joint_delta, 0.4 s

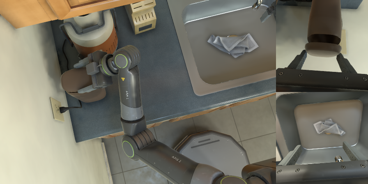R joints 48 11 68 13 -115 8, 641 -234 1099, 0 0 -100, 0 100 0, 110. L joints 33 36 90 -22 -113 66, 551 567 1213, 4 81 -59, -100 5 1, 80. Torso joints 916. Camera 291 427 2151, 17 -4 -98, -24 -97 0

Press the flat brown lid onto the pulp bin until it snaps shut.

R500500501500500500500 L512489472478491519490
